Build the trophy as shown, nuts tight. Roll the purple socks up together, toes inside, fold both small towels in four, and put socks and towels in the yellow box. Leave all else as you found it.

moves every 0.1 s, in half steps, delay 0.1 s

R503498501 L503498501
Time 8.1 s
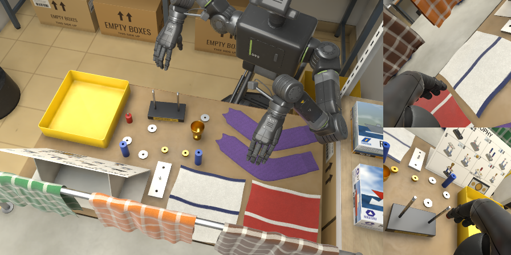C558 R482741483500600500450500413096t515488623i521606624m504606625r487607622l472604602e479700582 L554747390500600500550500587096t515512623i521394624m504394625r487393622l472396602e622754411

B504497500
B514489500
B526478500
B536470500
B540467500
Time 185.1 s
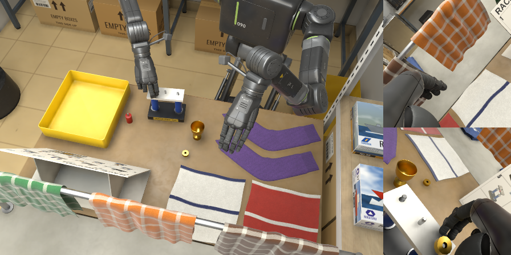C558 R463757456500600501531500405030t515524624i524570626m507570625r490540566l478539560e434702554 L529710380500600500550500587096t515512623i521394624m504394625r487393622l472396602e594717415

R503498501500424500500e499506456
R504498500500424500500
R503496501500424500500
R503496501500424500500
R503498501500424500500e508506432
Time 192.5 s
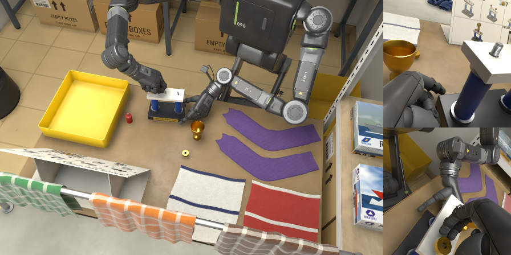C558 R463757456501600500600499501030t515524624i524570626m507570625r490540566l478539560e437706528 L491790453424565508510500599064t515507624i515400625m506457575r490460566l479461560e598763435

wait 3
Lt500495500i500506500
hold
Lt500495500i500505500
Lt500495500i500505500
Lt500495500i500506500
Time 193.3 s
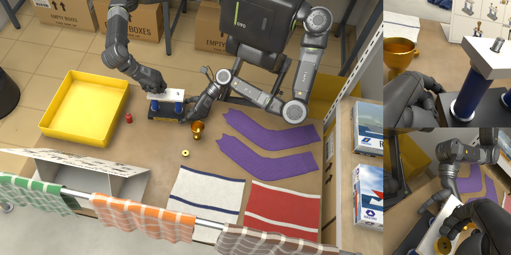C558 R463757456501600500600499501030t515524624i524570626m507570625r490540566l478539560e437706528 L491791453424565508510500599054t515501624i515406625m506457575r490460566l479461560e598763436

Lt500495500i500501500
Lt500495501i500506501m500500499
Lt500482500i500520500m500500497r500499498l500500498
Lt501470498i502533498r500500497
Lt502465497i503537496m500500497r500500497l501500497
Lt502465496i503537496m500500497r500500497
Lm500500497r500500497l501499497
Lm500500497r500500497
Lm500500497r500500497l500500498
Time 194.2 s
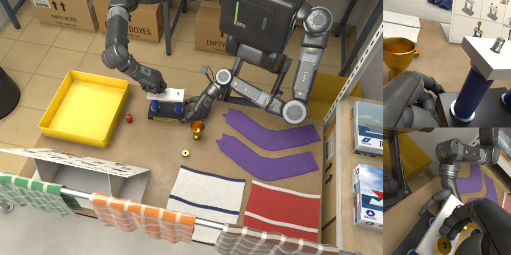C558 R463757456501600500600499501030t515524624i524570626m507570625r490540566l478539560e437706528 L491791453424565508510500599049t516497625i516409625m506457570r490460562l479461556e598763436

Lm500500497r500499497l500500498
Rt500502500i500496500m500497500
Rt500504500i500494500m500495500 Lm500500497r500499498l500499498
Ri500494500
Rt500504500i500494500m500495500
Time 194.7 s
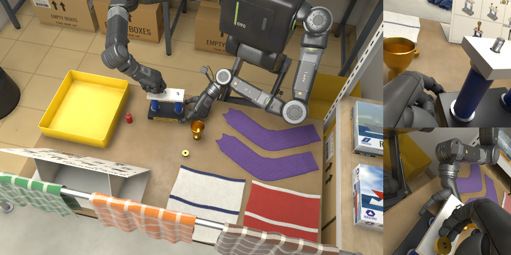C558 R463757456501600500600499501024t515527624i524565626m507566625r490540566l478539560e437706528 L491791453424565508510500599049t515497625i516408625m506457565r490459557l479460552e598763436

Rt500504500m500495500 Lm500499499r499499499l500499499
Rt500499500i500499499m500495500
Rt500504499i499495498m500498499
Rt501516496i499490497m499494497r500500498l501501498 Lm500499499r500499499
R501498502t502521494i498488497m499492496r500500497
Rl501501497
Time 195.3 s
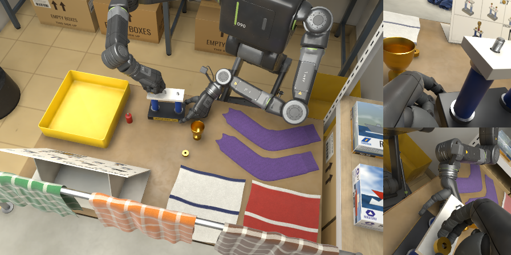C558 R463757456501600500600499501018t515529624i524563626m506562625r490540565l479539558e437706528 L491791453424565508510500599050t515497625i516409625m506455563r490458556l478458551e598763436

Rt502520493i498487496m500491496r500500497
Rr500500497l500500498
Rt502520493i498486495l500500498
Rt502521493m499490496r500500497l500500498
Rt503521493i497486495l500501498
Rt503522492r500501497l500501498
R503498501499504503500t503523492i497485495l500501498
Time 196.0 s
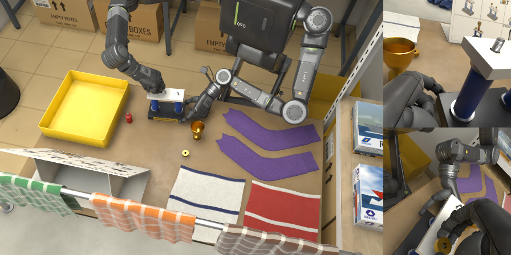C558 R463757456501600500600499501016t515530624i524562626m506561625r490540559l478541554e437706528 L491791453424565508510500599050t515497625i516409625m506455562r490457556l478458551e598763436

R503496501499512503500m500490496r500501498l500501498
R503496501500522500500t503524491r500501499
R501496502500532500500t504525491r500501499e493492532
R501498502500536500500i497485495m500489495r500501499
R503498501498538501500t505526490i497484494r499501499
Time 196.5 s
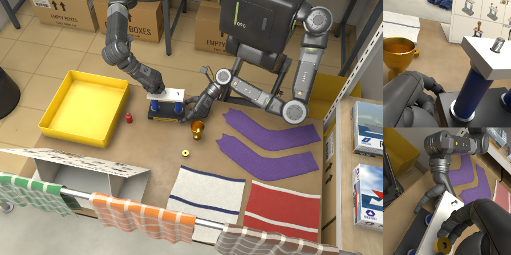C558 R463757456500600500599500484016t514530624i524562626m506561625r490542556l478542551e436705532 L491791453424565508510500599050t515497625i516409625m506455562r490457556l478458551e598763436

R503498501500540500500t505527489i497483494m500488494
R503496501500540500500
R503498501500540500500
R503498501498540501500
R504496502498538501500t504520494i497487496m499492497
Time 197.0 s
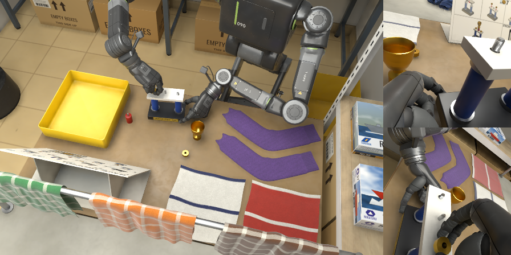C558 R463757456500600500588500452016t514531624i524562626m507561625r489543556l478542551e435705540 L491791453424565508510500599050t515497625i516408625m506455562r490457556l478458551e598763436

R503496501500538500500t505519494e498488532
R503498501500540500500
R503498501500540500500
R503498501500540500500
R501498502500538500500
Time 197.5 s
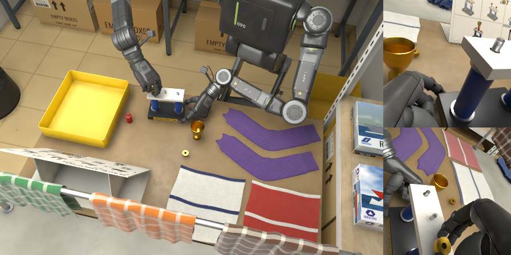C558 R463757456501600500566500425017t516530624i523562626m506561625r489543556l478542551e434703548 L491791453424565508510500599050t515497625i516409625m506455562r490457556l478458551e598763436

R503498501500538500500t503522493i498486495
R503498501500540500500
R503498501501540502500
R503498501501540502500
R503498501500540500500e500488512
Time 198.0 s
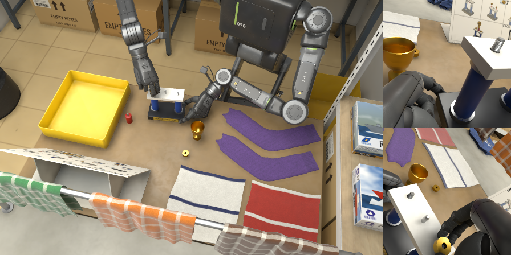C558 R463757456500600500538500407016t515530624i524562626m506560625r489543556l478542551e434702552 L491791453424565508510500599050t515497625i516408625m506455562r490457556l478458551e598763436

R501498502500540500500
R503498501501540502500
R503498501501540502500
R503498501500540500500
R503498501500538500500
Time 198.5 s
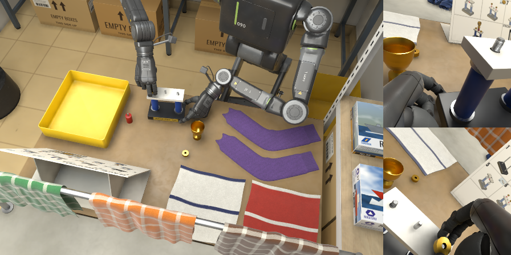C558 R463757456500600500504500400016t515530624i524562626m506561625r489543556l478542551e435700554 L491791453424565508510500599050t515497625i516408625m506455562r490457556l478458551e598763436

R503498501500540500500
R503498501500540500500
R503498501500540500500e501492483
R503498501501538502500
R503498501501540502500
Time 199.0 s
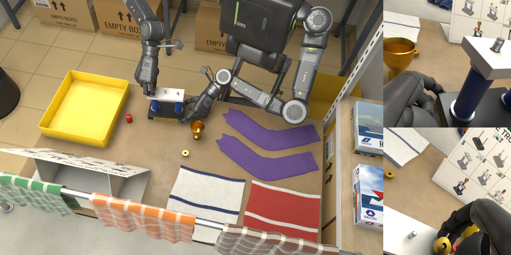C558 R463757456501600500471500404016t515530624i524562626m506561625r489543556l478542551e435699551 L491791453424565508510500599050t515497625i516408625m506455562r490457556l478458551e598763436

R503498501500540500500
R503498501500540500500
R503498501500540500500
R503498501501540502500
R503498501501538502500e507488461
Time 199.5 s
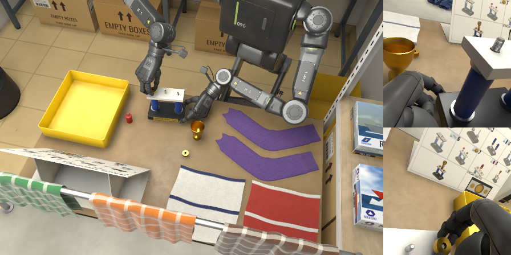C558 R463757456500600500440500420016t515530624i524562626m506560625r489543556l478542551e435698544 L491791453424565508510500599050t515497625i516408625m506455562r490457556l478458551e598763436

R503498501500538500500
R503498501500540500500
R503498501500540500500
R503498501501540502500t504523492i498486495
R503498501501540502500
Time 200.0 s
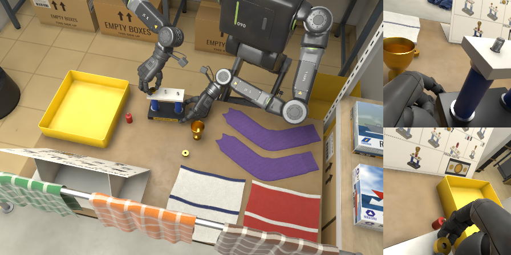C558 R463757456500600499417500444016t515530624i524562626m506560625r489543556l478542551e436696534 L491791453424565508510500599050t515497625i516408625m506455562r490457556l478458551e598763436

R503498501500538500500
R502498499502538499500e511492461
R502498499500540500500
R503498501501540502500t505525491i497485495
R503498501500540500500t506528489i497484494m500490496
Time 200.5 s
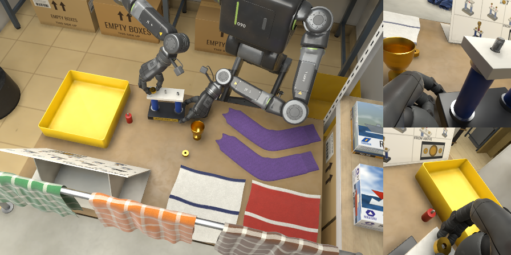C558 R463757456500600500403500476016t514530624i524561626m506561625r489543556l478542551e439695525 L491791453424565508510500599050t515497625i516408625m506455562r490457556l478458551e598763436

R503498501500534500500t506529488m500490495
R502498499500528500500e511490475
R502498499500518500500i497483493
hold
hold
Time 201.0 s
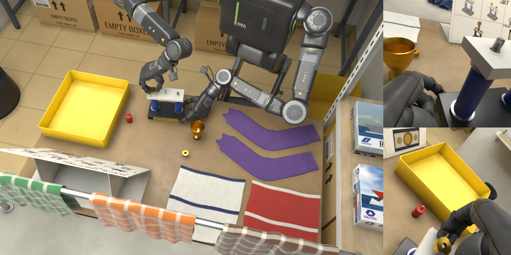C558 R463757456500600500400500500016t514530624i525561626m506561625r489543556l478542551e441695518 L491791453424565508510500599050t515497625i516408625m506455562r490457556l478458551e598763436

hold
Rt503515496i498492497m500495498
Rt500501500i499500500m500500501
Rt500499500i500501500m500501500
Rt500499500i500501500m500501500
Rt500499499i500502499m500502499
Rt501498500i500503500m500503500
Rt501495500i500507500m500507500r500500503l501498502
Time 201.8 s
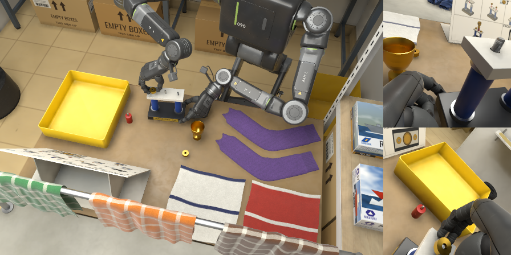C558 R463757456500600500400500500021t513527624i525563625m506563625r489543556l478542551e441695518 L491791453424565508510500599050t515497625i516408625m506455562r490457556l478458551e598763436

Ri499506500r500499504l500499503
Rt501499500i499503500r500498507l501498505
Rm500501500l500500504
R503496501500492500500r500501503l500500502
R503496501500478500500r500500502l500500502
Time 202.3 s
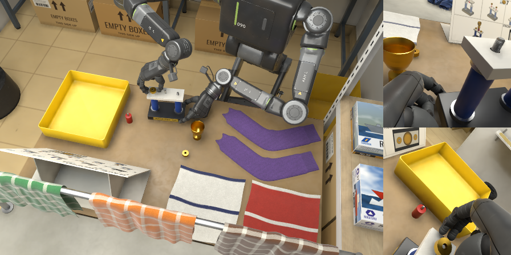C558 R463757456500600500400500499031t515524624i524569625m506570625r490541562l478540556e441695518 L491791453424565508510500600050t515497625i516409625m506455562r490457556l478458551e598763436

R503496501500460500500r500500502
R504498502500442500500e483494550
R502498503500430500500r500500502l501500501
R501496502498424501500r500499501
R503498501498424501500
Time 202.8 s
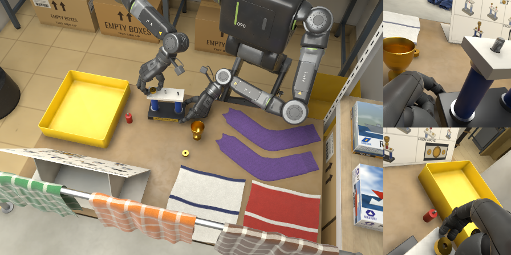C558 R463757456501600500407501463030t515524624i524569625m506570625r490541565l478540558e438694527 L491791453424565508510500600050t515497625i516409625m506455562r490457556l478458551e598763436

R503498501500424500500l500499501e485508576
R503498501500424500500
R503496501500424500500
R503496501497424499500
R501498502499424498500
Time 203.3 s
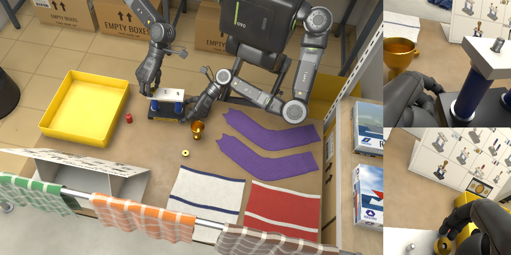C558 R463757456500600501449501414030t515524624i524569625m506570625r490540566l478539560e435697545 L491791453424565508510500600050t515497625i516409625m506455562r490457556l478458551e598763436

R501498502500424500500e501504541
R503498501500424500500
R502496499499424498500
R502498499499424498500
R502496499497424499500
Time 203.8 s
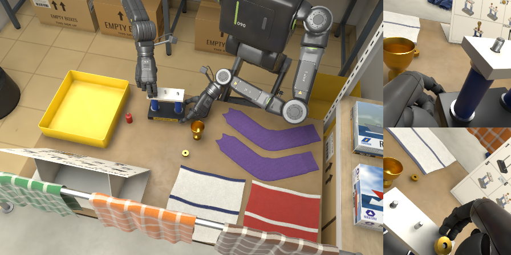C558 R463757456500600501513501401030t515524624i524569625m506570625r490540566l478539560e435698553 L491791453424565508510500599050t515497625i516409625m506455562r490457556l478458551e598763436

R503498501498424501500
R503498501500424500500
R503498501500424500500e499510456
R503498501500424500500
R503498501500422500500
